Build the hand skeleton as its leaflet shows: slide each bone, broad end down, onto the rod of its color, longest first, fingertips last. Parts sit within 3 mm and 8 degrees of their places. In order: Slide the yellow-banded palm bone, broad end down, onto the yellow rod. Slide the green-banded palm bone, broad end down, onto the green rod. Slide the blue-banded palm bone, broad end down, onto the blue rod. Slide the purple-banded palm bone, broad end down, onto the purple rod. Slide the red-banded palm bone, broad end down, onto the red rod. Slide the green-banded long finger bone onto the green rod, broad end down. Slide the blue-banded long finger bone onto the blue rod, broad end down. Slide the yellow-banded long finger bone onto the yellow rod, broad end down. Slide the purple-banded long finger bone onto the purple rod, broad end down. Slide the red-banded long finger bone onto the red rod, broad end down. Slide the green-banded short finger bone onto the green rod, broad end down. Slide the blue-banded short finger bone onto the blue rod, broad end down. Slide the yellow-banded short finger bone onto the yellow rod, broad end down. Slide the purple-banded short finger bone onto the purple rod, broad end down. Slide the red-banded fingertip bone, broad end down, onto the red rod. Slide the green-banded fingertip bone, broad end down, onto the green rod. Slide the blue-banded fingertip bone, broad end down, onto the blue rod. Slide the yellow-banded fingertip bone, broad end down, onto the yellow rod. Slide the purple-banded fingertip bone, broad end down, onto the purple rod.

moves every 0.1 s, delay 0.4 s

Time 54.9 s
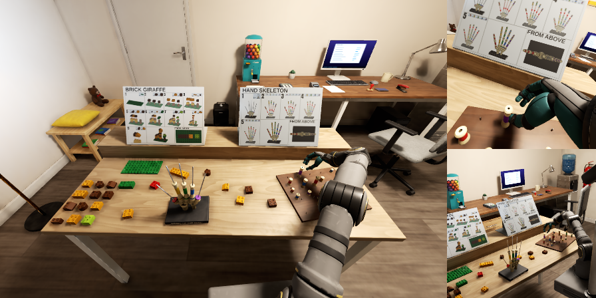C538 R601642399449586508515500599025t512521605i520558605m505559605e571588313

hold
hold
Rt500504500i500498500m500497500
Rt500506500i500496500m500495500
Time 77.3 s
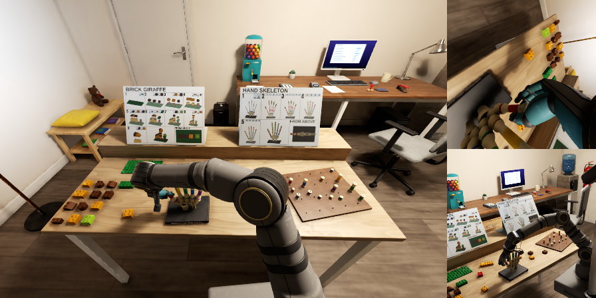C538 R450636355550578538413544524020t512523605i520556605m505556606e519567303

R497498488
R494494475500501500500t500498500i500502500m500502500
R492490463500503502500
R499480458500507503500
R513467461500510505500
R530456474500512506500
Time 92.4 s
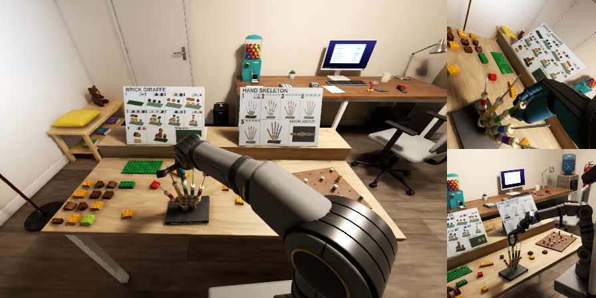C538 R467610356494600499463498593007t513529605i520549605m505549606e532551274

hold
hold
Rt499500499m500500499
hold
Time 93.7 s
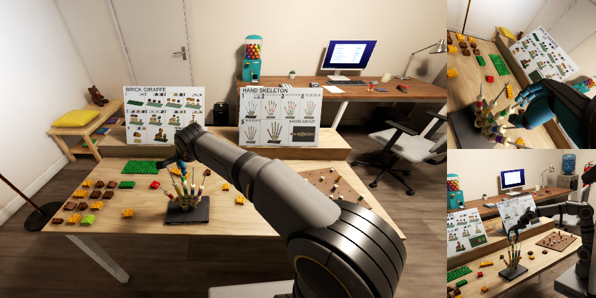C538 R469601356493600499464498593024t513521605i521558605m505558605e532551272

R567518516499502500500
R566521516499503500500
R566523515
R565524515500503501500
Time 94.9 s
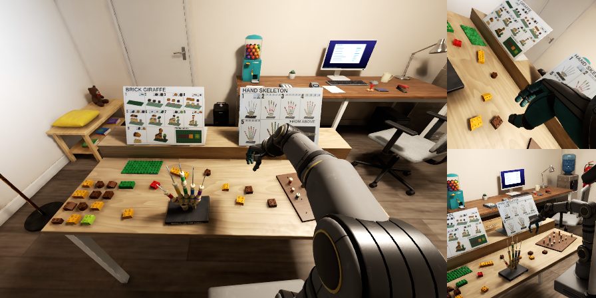C538 R534613370489599498472499596025t513521605i521558605m505558605e539551271

R564526515
R563527515499503501500
R563527515
R562527514500503501500
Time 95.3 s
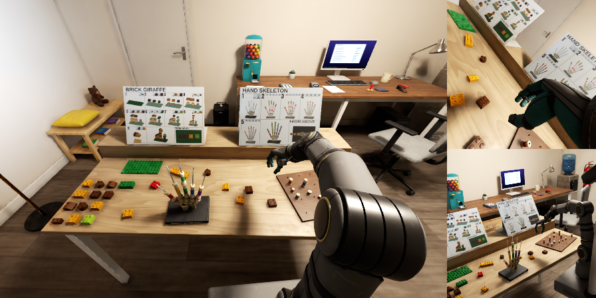C538 R556622375488599498475499597025t513521605i521558605m505558605e544553282

R562528514
R556528513500502500500
R548527511500502500500
R535523508
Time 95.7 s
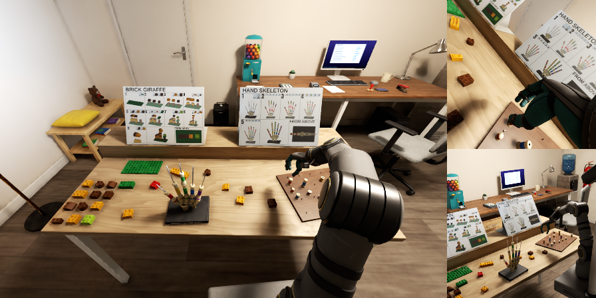C538 R575631379487599497477500597025t513521605i521558605m505558605e551558291

R522518505
R510512503
R504506501
hold
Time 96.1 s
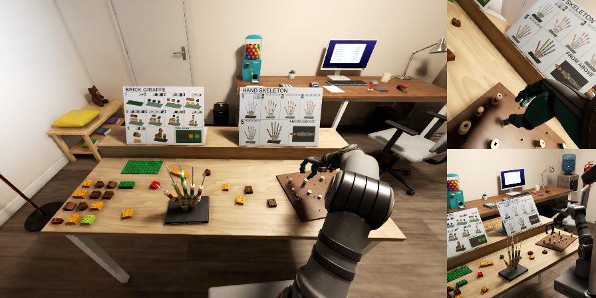C538 R594640383486599497479500598025t513521605i521558605m505558605e562567301

R500500500
hold
hold
hold
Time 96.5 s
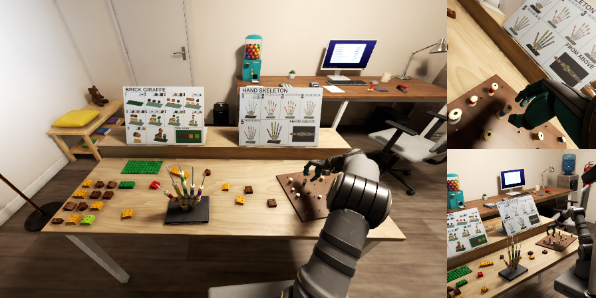C538 R598644384486599497480500598025t513521605i521558605m505558605e566572303

hold
hold
hold
R499500500
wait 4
R497507499
R494514499
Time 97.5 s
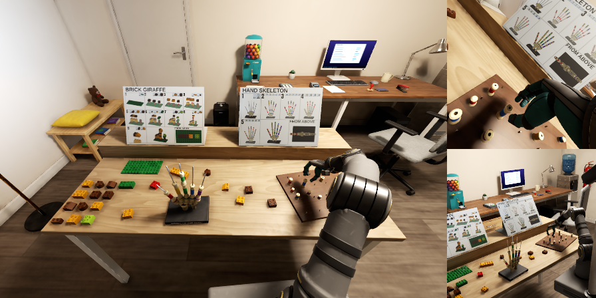C538 R598644384486599497480500598025t513521605i521558605m505558605e565572303

R492520498
R492519499
R495514499
hold
hold
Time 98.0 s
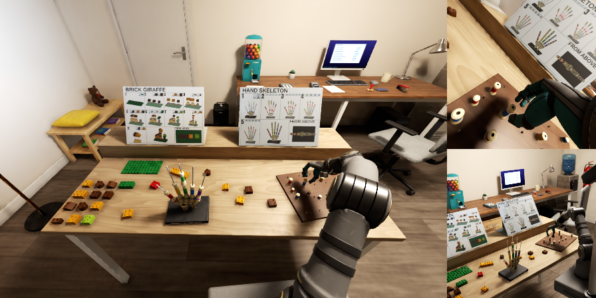C538 R596648384486599497480500598025t513521605i521558605m505558605e565572303

Rt500504500i499496500m500497500
Rt500506500i499494500m500495500
Ri500494500
Rt500505500i500494500m500495500
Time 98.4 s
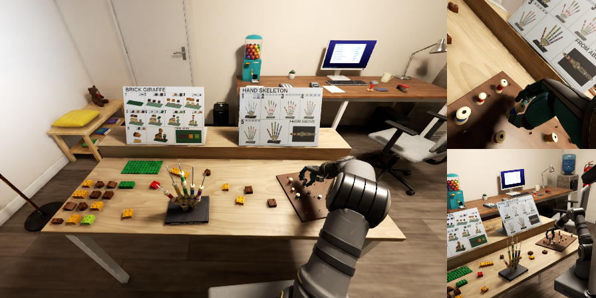C538 R595652383486599497480500598025t513521605i521558605m505558605e566572304

Rt500504500i500494500m500495500
Rt500504500i500494500m500495500
Rt500505500i500494500m500495500
Rt500500499i500494500m500499500
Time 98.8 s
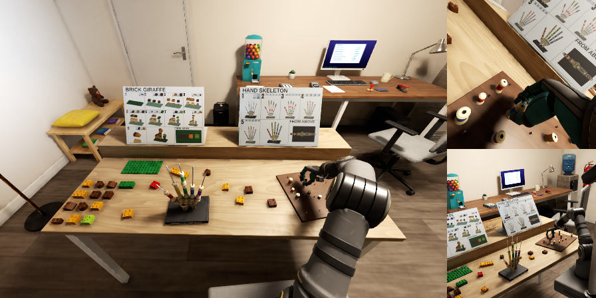C538 R595651383486599497480500598014t513526605i520552606m505554605e566572304

Rt500504499i499498499m500498499
Rt500506497m500498498
Rt500508498i499499499m500497499
Rt500506499
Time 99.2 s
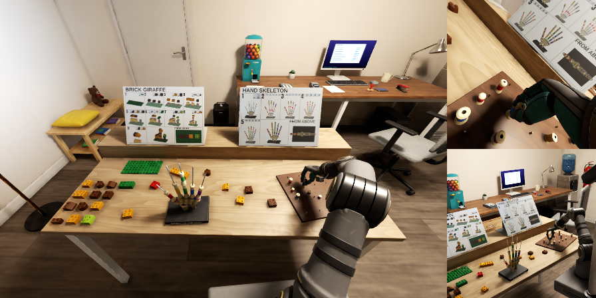C538 R595651383486599497480500598006t513529605i520546606m505549606e566572304

Rt500504499
Rt500504499
Ri500498499
hold
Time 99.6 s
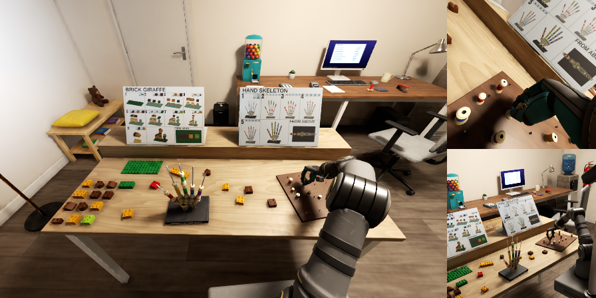C538 R595651383486599497480500598005t513530604i520545606m505550605e566572304

R500499500
R500493500
R498486500
R491476498
R480470495
R465465491501499501500
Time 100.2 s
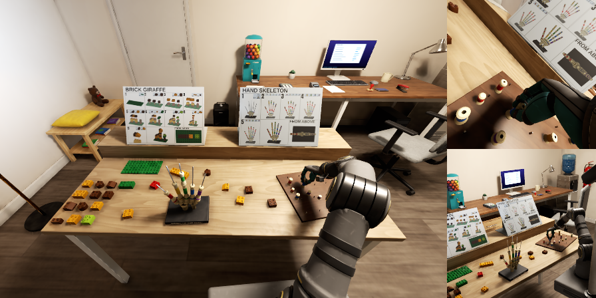C538 R595651383486599497480500598005t513530604i520545605m505549606e566572304

R453465488501498502500
R445466486t500505499i500499500m500495498
R442468485500497502500t500506499
R440470485
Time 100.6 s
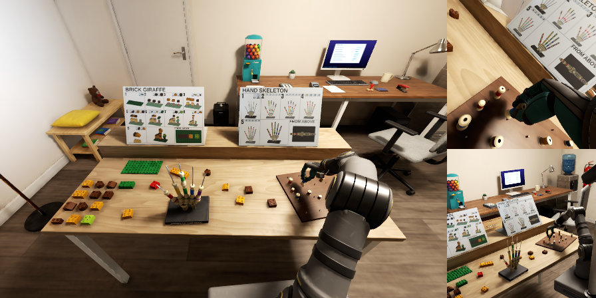C538 R591643382487599497480500598005t513530604i520545605m505550606e561566300

R440471485500497502500
R440471486501497502500
R440471486501497502500
R440471485501497502500
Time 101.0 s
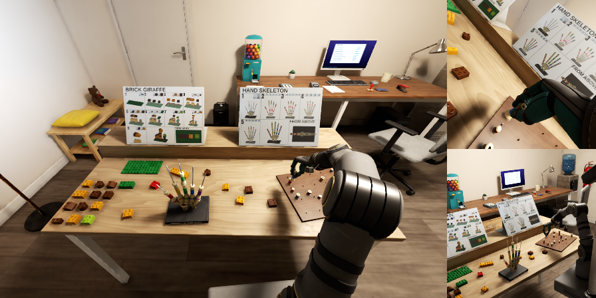C538 R572632378485599498478498597004t513530605i520545605m506549606e551557289

R440471485500497502500
R440471485500497502500
R440471486500497502500
R440471485501497502500
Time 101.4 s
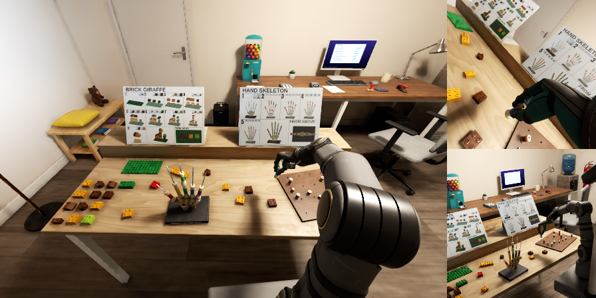C538 R552622373483599499475496597004t513530605i520545605m506549606e543552278

R440471485501497502500
R441471485501497502500
R441471486501497502500
R441471486501497502500
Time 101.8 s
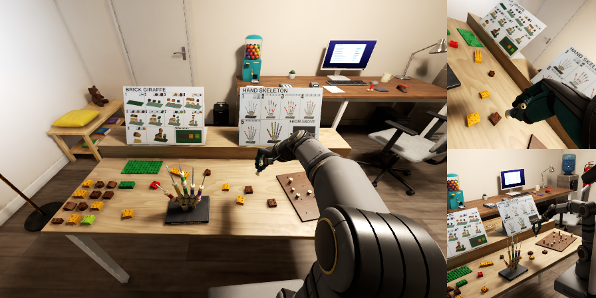C538 R531612369481598499472495596004t513530605i520545605m506549606e538550268

R440471486500497502500
R441471486500498502500
R443473486500498502500
R449477488501498502500
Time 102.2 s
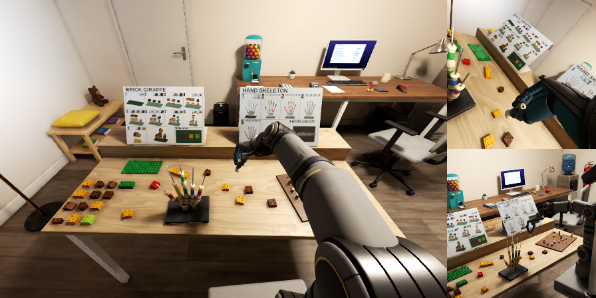C538 R513603364480598500469494595004t513530605i520545605m506549606e536550263

R457482489
R469489493
R480494495
R490497498t501506498
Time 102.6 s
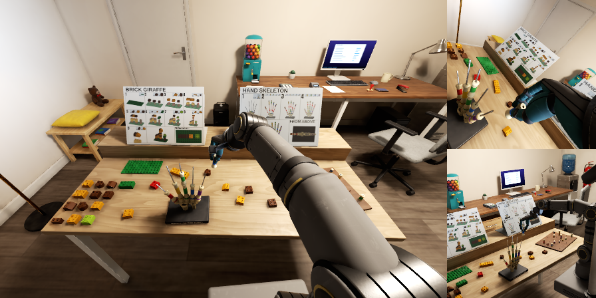C538 R492594360478598500467493594004t513530605i520545605m506549606e534550260

hold
hold
hold
hold
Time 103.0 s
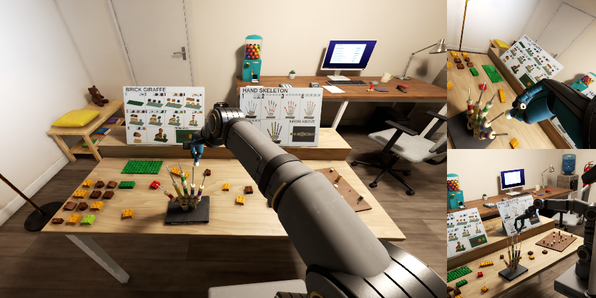C538 R480589357477597500465492593004t513530605i520545605m506549606e534550261

hold
hold
hold
hold
R502500501
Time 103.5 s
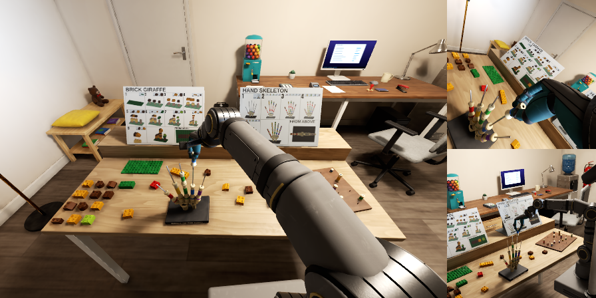C538 R479589356477597500465492593004t514530605i520545606m506549606e533550261

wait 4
R499502501501500498500
R497505500502500496500
R496508500502499496500
R497511500
